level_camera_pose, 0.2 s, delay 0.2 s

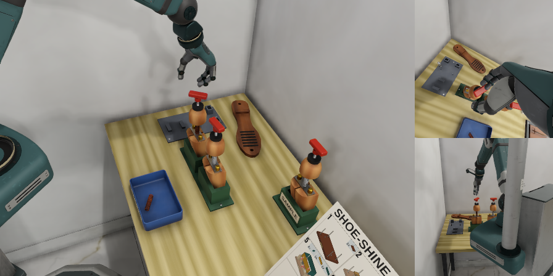R -25 579 849, -38 92 7, 91 36 19, 44, tips 15 17 124, 21 76 125, 4 76 125. Base. Camera 1687, 3 69 72, 100 -4 0
R494645462462592507591536519044t500500500i500500500m500500500 B500500500

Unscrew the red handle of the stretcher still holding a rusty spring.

R495644464451581534569559458044t499500500m500501500
